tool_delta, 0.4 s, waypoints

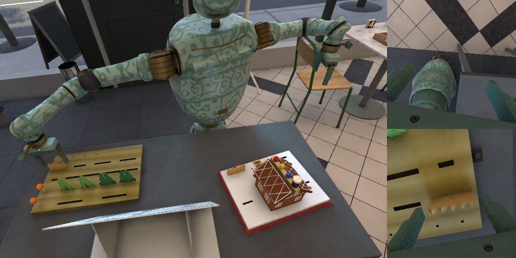R -650 714 593, 0 100 0, -99 0 -11, 86. L 550 563 913, 0 100 0, -4 0 -100, 110. Base. Camera 763, -5 69 73, 100 7 0

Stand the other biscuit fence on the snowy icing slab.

R499501515500500500500 L500500500 B500500500
